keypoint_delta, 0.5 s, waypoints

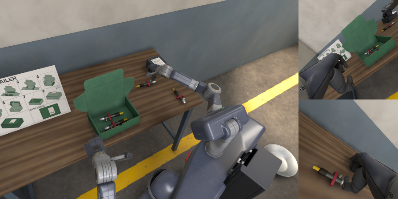R 104 1000 1091, -9 97 22, -38 -24 89, 18, tips 17 24 107, 17 70 108, 6 44 74, -10 40 66, -21 39 60. L -149 877 447, -15 94 31, 41 34 -84, 17, tips 17 -25 106, 17 -69 107, 6 -44 74, -10 -40 66, -21 -39 59. Base. Camera 1085, 7 75 65, 100 -9 0

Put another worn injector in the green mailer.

R477570493503502490493498506t499493500i499507500m500500500r500500500l500500500 L499501500502502496498499504t500500500i500500500m500500500r500500500l500500500 B501500500
